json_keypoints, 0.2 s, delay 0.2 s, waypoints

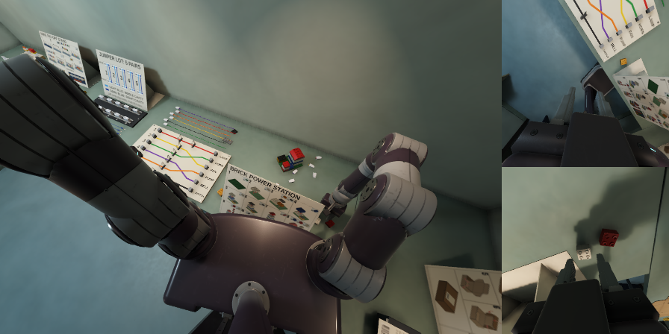R 303 -273 70, -22 11 -97, -43 -90 0, 42. L 193 423 401, 0 0 -100, 50 -87 0, 38. Base. Head 12 60. Camera 6 14 926, 49 10 -87, 21 -98 0
{"right": {"points": [329.4, -286.3, 186.5, 316.0, -245.1, 70.3, 289.1, -301.4, 70.2]}, "left": {"points": [192.5, 423.8, 520.7, 207.2, 398.0, 400.8, 178.3, 448.7, 400.6]}, "base": [0.0, 0.0, 0.000], "head": [0.208, 1.047]}

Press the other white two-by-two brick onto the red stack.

{"right": {"points": [326.8, -285.7, 179.6, 313.3, -243.9, 63.7, 285.2, -299.5, 63.7]}, "left": {"points": [193.4, 424.1, 520.4, 208.0, 398.4, 400.5, 179.1, 449.0, 400.3]}, "base": [0.0, -0.1, 0.001]}
